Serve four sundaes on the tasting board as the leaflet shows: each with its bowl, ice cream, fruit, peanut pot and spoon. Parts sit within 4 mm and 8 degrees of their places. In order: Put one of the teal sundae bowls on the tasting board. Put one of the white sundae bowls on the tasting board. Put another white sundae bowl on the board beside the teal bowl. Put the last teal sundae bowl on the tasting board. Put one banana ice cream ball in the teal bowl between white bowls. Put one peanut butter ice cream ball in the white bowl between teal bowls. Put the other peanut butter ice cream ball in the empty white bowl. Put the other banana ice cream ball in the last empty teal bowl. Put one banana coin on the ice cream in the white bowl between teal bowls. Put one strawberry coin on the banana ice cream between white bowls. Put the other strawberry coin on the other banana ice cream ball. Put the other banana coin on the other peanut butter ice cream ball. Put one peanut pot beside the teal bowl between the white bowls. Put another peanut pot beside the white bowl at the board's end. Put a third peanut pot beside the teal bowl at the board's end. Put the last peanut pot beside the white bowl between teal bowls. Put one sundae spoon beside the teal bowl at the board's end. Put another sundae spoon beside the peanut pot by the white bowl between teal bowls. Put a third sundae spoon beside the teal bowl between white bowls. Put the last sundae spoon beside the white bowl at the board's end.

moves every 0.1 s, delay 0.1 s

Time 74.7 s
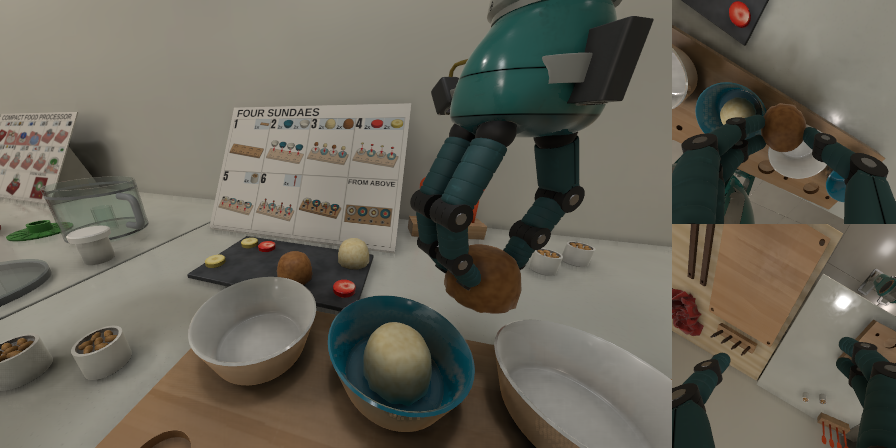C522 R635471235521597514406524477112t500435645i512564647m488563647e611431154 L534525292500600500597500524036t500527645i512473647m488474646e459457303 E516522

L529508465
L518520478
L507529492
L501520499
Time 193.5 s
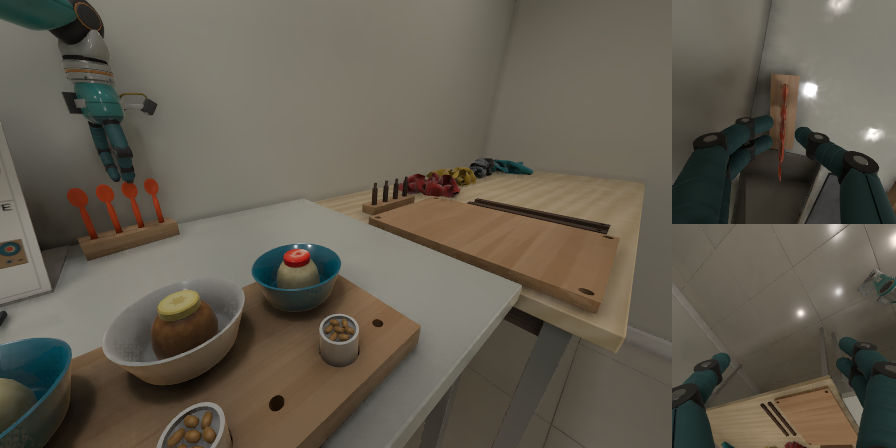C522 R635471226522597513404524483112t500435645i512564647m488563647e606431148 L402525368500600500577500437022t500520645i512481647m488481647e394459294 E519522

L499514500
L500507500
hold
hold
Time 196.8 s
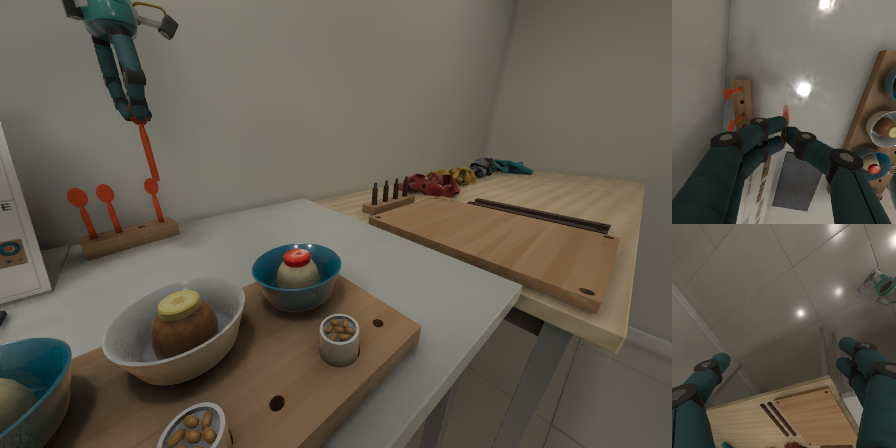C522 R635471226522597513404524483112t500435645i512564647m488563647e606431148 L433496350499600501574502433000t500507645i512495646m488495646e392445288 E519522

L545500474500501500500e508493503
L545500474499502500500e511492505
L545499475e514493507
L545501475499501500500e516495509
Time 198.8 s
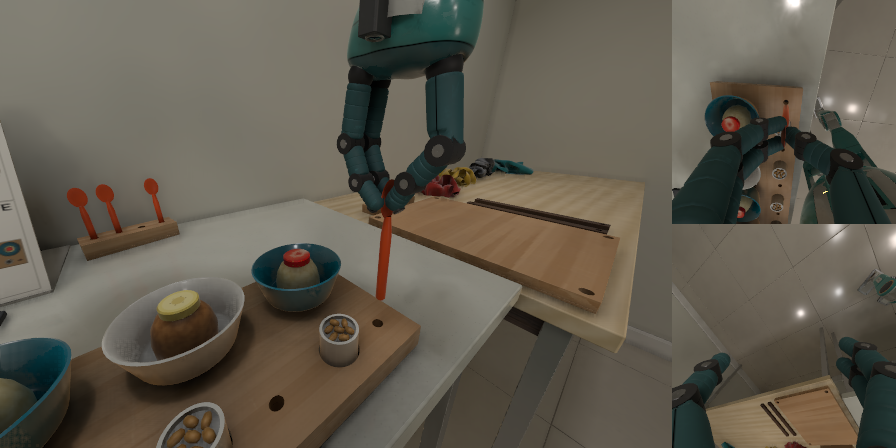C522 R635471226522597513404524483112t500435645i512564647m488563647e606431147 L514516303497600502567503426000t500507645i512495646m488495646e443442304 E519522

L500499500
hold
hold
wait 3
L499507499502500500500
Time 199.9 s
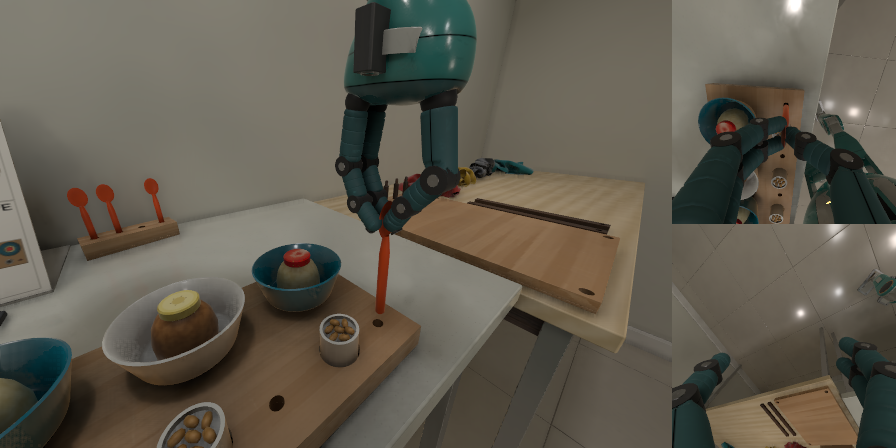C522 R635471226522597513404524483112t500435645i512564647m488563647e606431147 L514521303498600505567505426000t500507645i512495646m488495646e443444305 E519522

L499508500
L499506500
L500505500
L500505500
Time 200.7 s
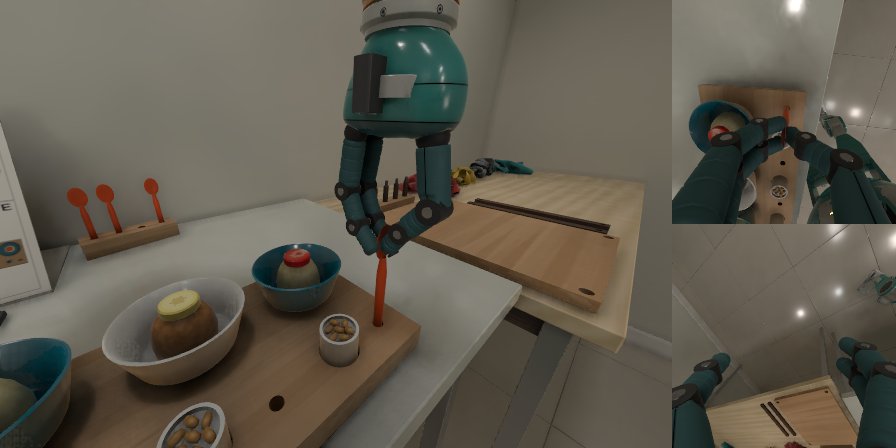C522 R635471226522597513404524483112t500435645i512564647m488563647e606431147 L514526303498600505567505426000t500507645i512495646m488495646e444447306 E519522

L500504500499499500500
L500507500
L500508500
L500506500
L500505500
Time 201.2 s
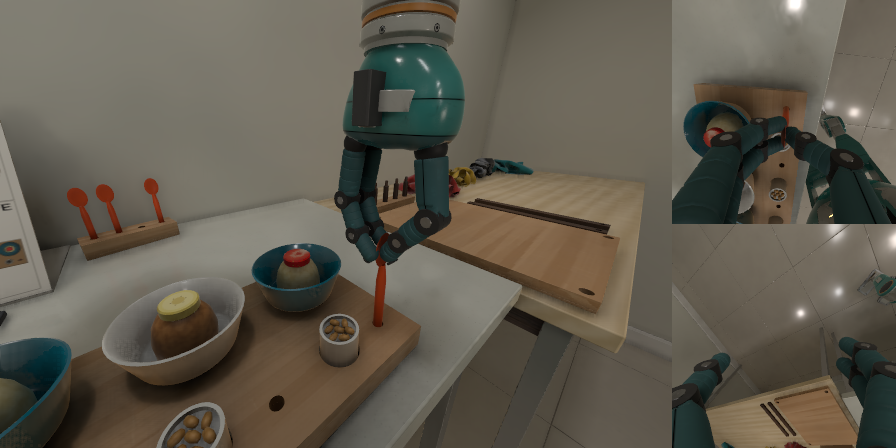C522 R635471226522597513404524483112t500435645i512564647m488563647e606431147 L514528303498600504568505427000t500507645i512495646m488495646e444449307 E519522

L500504500
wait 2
Lt500491496i500508497m500507497
Lt500500501i500501500m500501500
Lt500502500i500498500m500499500
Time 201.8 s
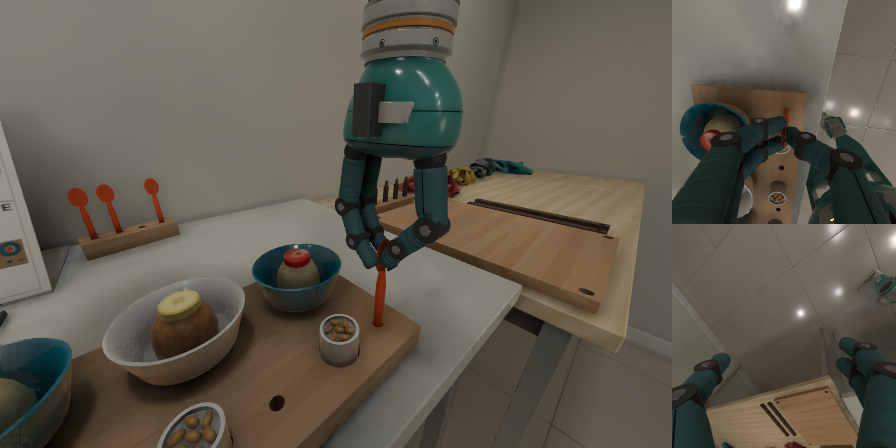C522 R635471226522597513404524483112t500435645i512564647m488563647e606431148 L514529303498600504568505426000t500508645i512494646m488494646e444449307 E519522

Lt500503500i500497500m500497500
Lt500503499i500496500m500496500
Lt500507500i500492500m500491500
Lt500506500
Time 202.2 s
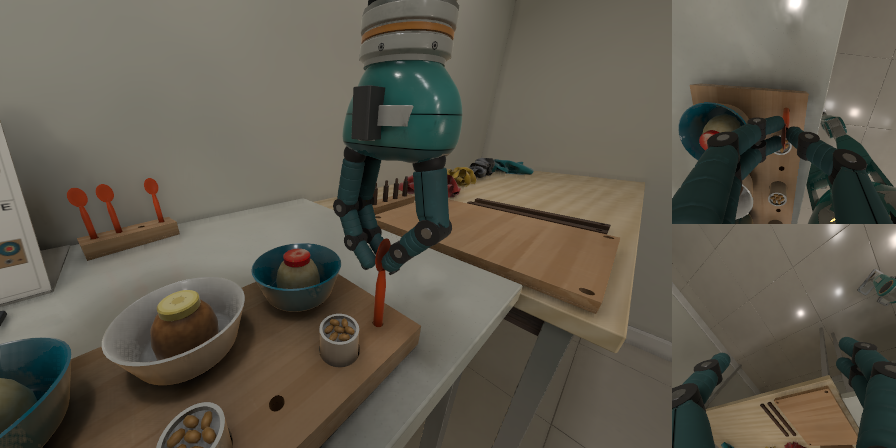C522 R635471226522597513404524483112t500435645i512564647m488563647e606431147 L514530303498600504568505427002t500511645i512492646m488492646e444449307 E519522

hold
Li500497500
hold
hold
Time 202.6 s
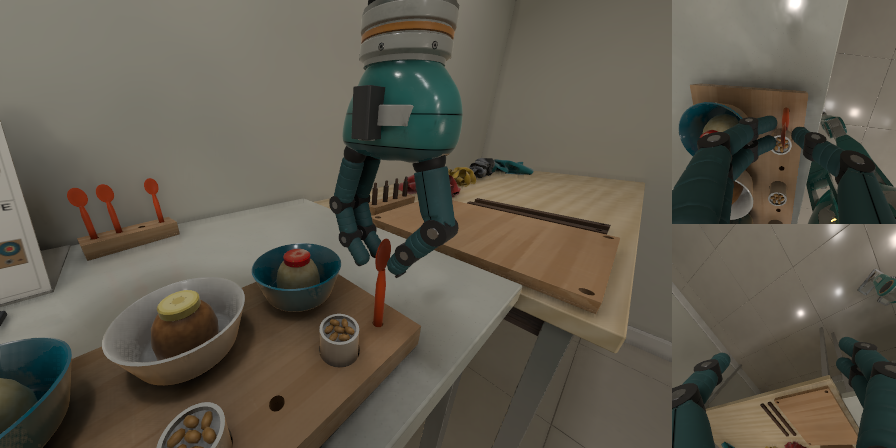C522 R635471226522597513404524483112t500435645i512564647m488563647e606431147 L514530303498600504568505426015t500517645i512485646m488484646e444449307 E519522

hold
L500495500t500503500i500497500m500497500
L499488500
L499481500
L496477502
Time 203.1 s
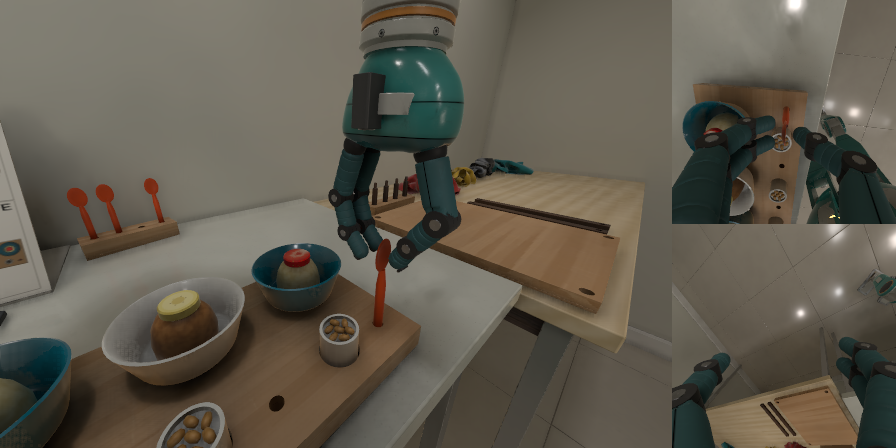C522 R635471226522597513404524483112t500435645i512564647m488563647e606431147 L514527303498600504568504427019t500519645i512482646m488482646e443448306 E519522

L484471508499499501500e481483494
L470468513498499501500
L460472517498499501500
L454480519498499502500
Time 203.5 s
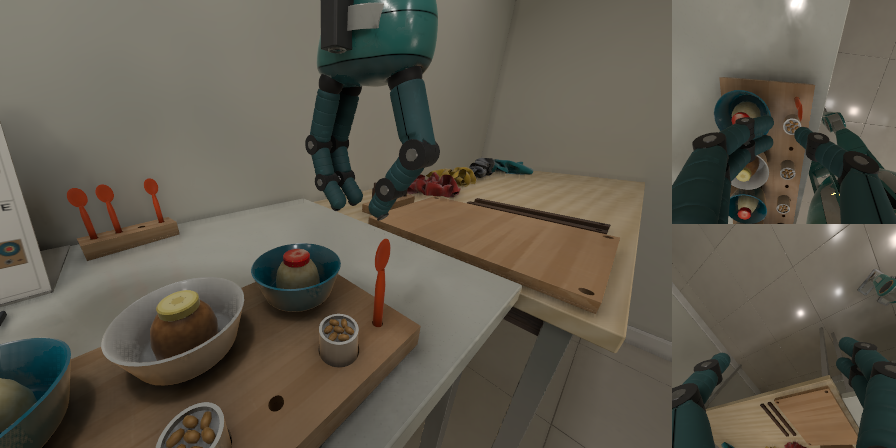C522 R635471226522597513404524483112t500435645i512564647m488563647e606431147 L504513307497600503568504427021t500520645i512481646m488481646e430441303 E519522

L452488521497498503500
L451494521497498503500e462500489
L450498521497498503500
L450499521497498502500
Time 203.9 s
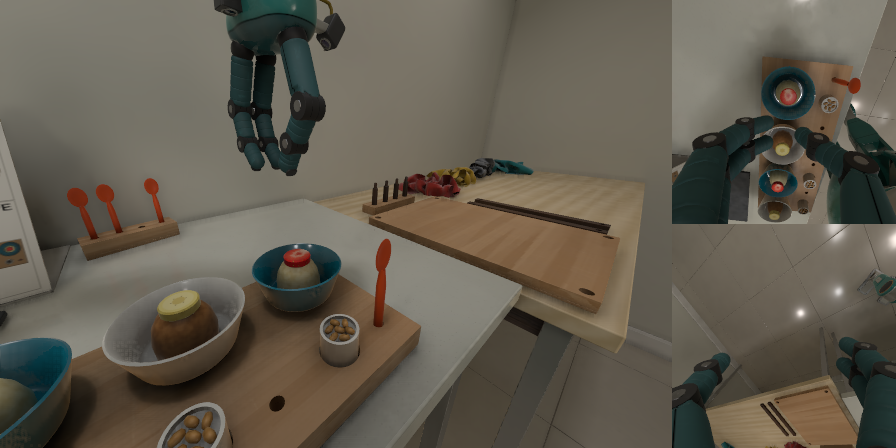C522 R635471226522597513404524483112t500435645i512564647m488563647e606431147 L486509315494600499570503429021t500520645i512481646m488481646e416441300 E519522

L450500521498498502500
L451500522498499502500
L451500522498499502500e475503486
L450500522498498503500e479502487
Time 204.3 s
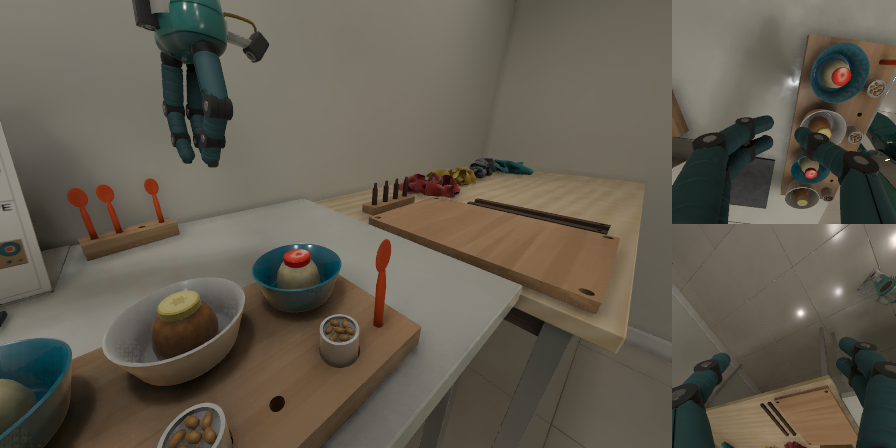C522 R635471226522597513404524483112t500435645i512564647m488563647e606431147 L460508325492599494572502431021t500520645i512481646m488481646e399444292 E519522

L451500521498498503500e481504488
L451501521497499502500e484505490
L451500522498499502500
L450501521498498502500
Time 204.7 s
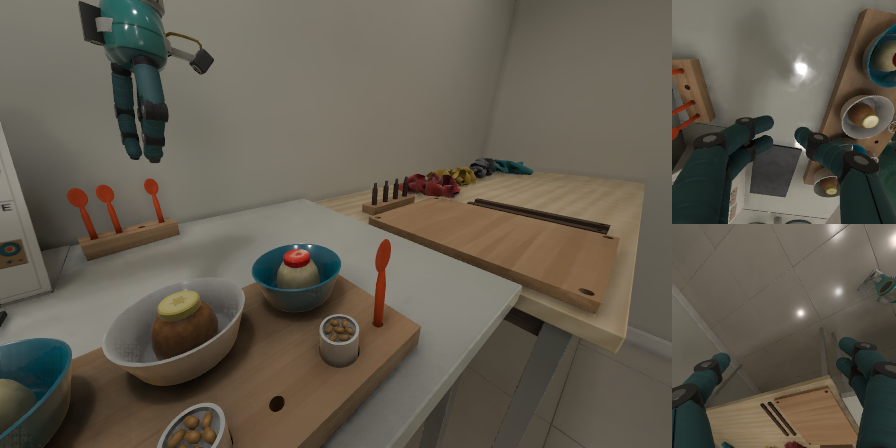C522 R635471226522597513404524483112t500435645i512564647m488563647e606431148 L438508334489599489574501432021t500520645i512481646m488481646e391446288 E519522

L450501521498498502500
L450501522498498502500
L451504521497498503500
L451507521497499503500
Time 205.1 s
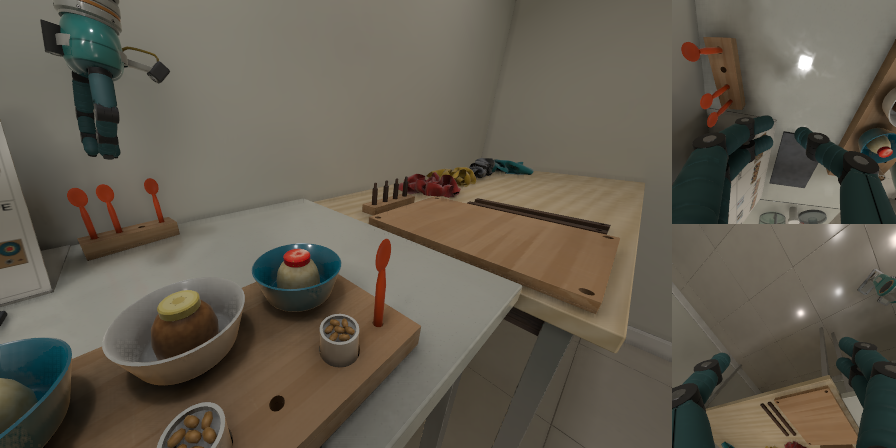C522 R635471226522597513404524483112t500435645i512564647m488563647e606431147 L419509343487598486575500434021t500520645i512481646m488481646e389448286 E519522

L453513521498499502500e505507507
L456519520499498502500e507509509
L465524515499499502500e507512510
L475526511
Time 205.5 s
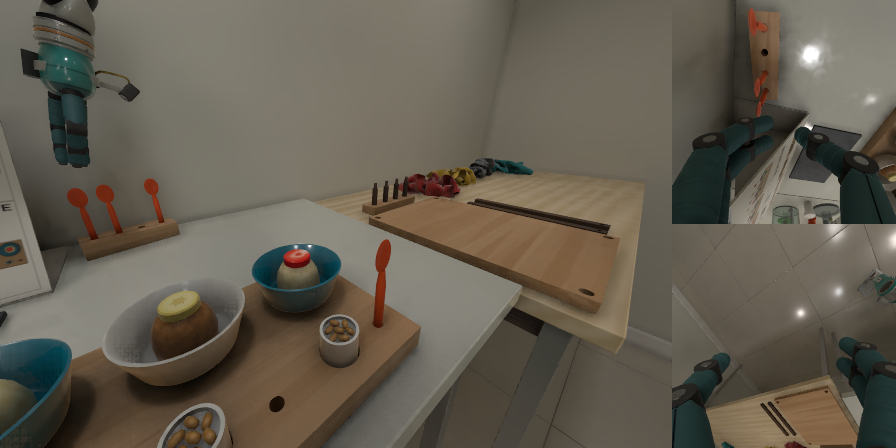C522 R635471226522597513404524483112t500435645i512564647m488563647e606431147 L395516352485597481577500437021t500520645i512481646m488481646e392454291 E519522

L488516506500500501500
L497505502
hold
hold
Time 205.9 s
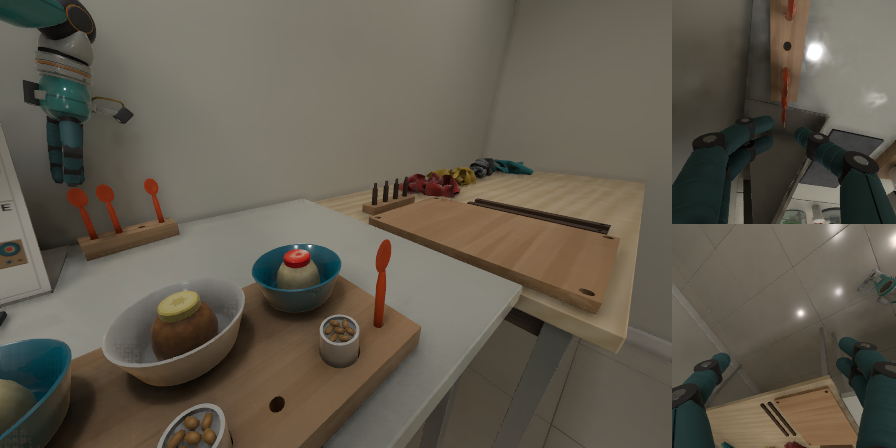C522 R635471226522597513404524483112t500435645i512564647m488563647e606431147 L391521354484597480577500437021t500520645i512481646m488481646e393456292 E519522

L500511500500498500500
L500521499500496500500
L500520499500497500500
L500513500
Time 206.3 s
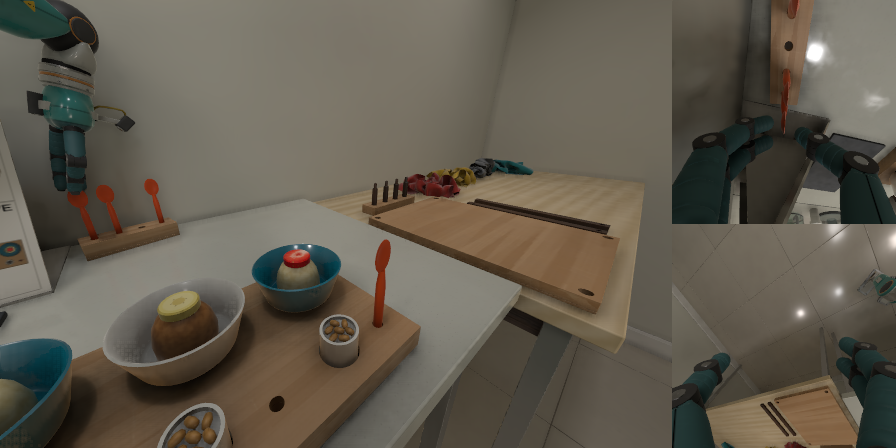C522 R635471226522597513404524483112t500435645i512564647m488563647e606431147 L391526354484597480579500439021t500520645i512481646m488481646e392458292 E519522

L500507500
hold
hold
hold
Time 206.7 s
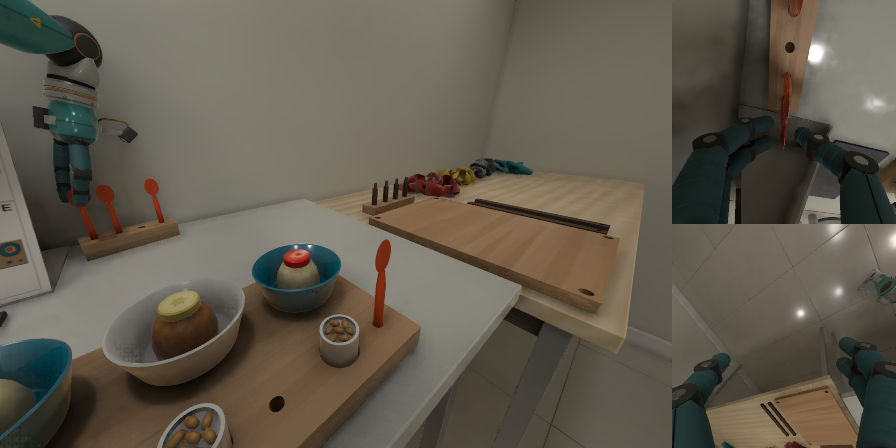C522 R635471226522597513404524483112t500435645i512564647m488563647e606431147 L391530354485597480580500440021t500520645i512481646m488481646e392459293 E519522

Lt500496500i500505500m500504500
hold
Lm500504500
Lt500496500i500505500m500505500
Lt500496500i500505500
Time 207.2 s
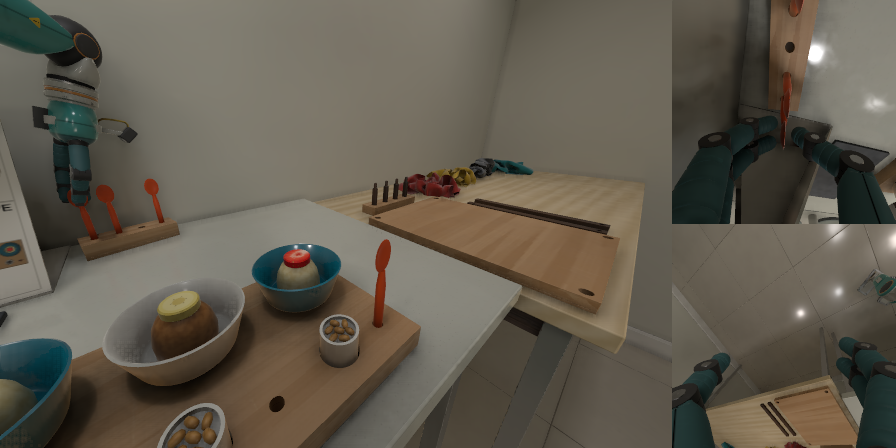C522 R635471226522597513404524483112t500435645i512564647m488563647e606431147 L391530354485597480580500440012t500515645i512486647m488486646e392459293 E519522

Li500505500m500505500
Lt500496500i500505500m500505500
Lt500496500i500505500m500505500
Li500505500m500505500
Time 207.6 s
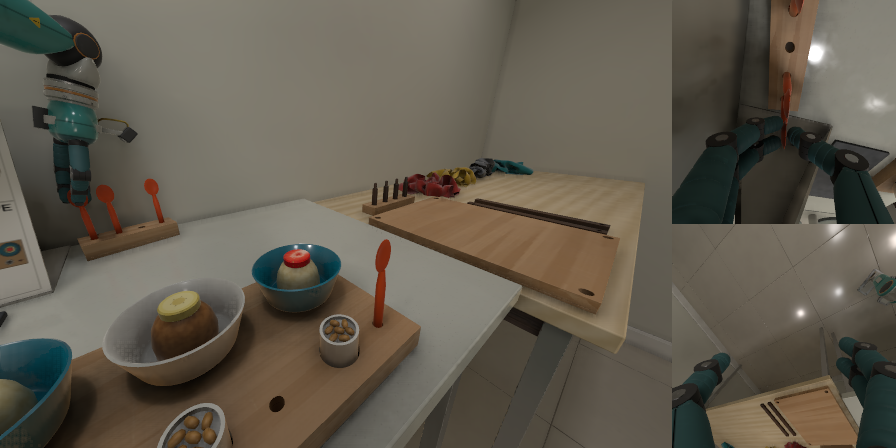C522 R635471226522597513404524483112t500435645i512564647m488563647e606431147 L391529354485597480580500440002t500511645i512492647m488491647e392459293 E519522

Lt500496501m500505500
Lt500497499i500503499m500502499
L500500501t500490495i500508496m500507496
L500496501t500484490i500513493m500512493
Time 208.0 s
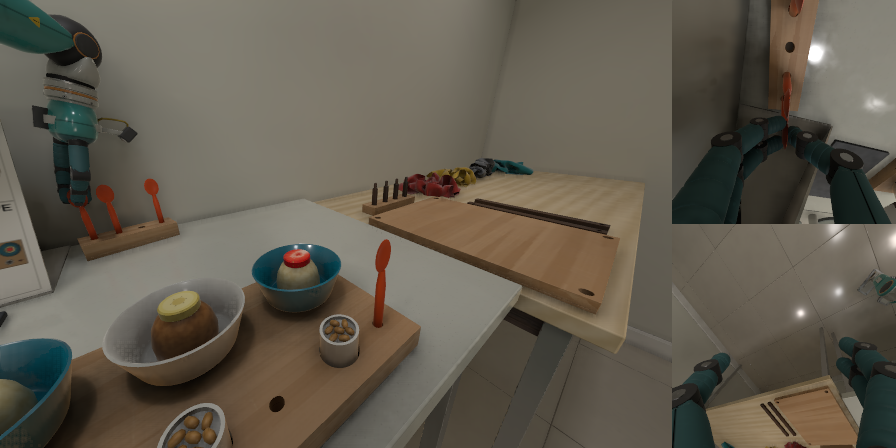C522 R635471226522597513404524483112t500435645i512564647m488563647e606431147 L391529354485597480580500440000t500509645i512494647m488493646e393459293 E519522

L500490500t500483490i500514492m500513493
L500485500t500483491i500514493m500513494
L501484500
L501480500
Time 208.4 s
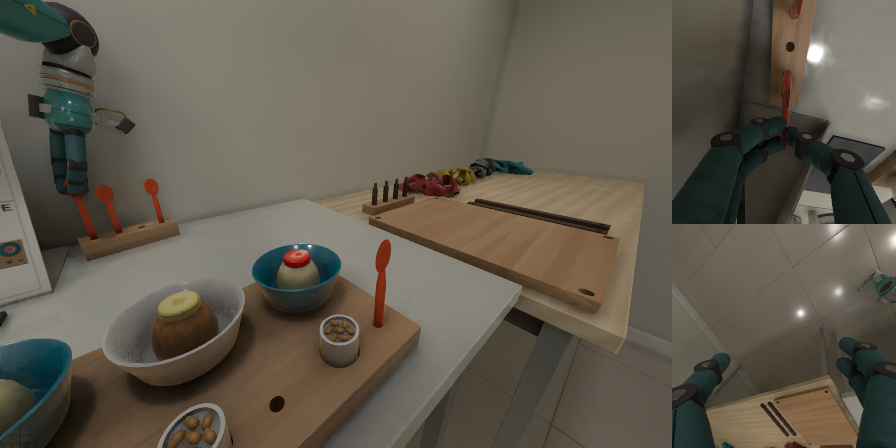C522 R635471226522597513404524483112t500435645i512564647m488563647e606431147 L391524354485597480580500440000t500508644i512495646m488495646e392457292 E519522

L500475500
L499477500
hold
L500498500
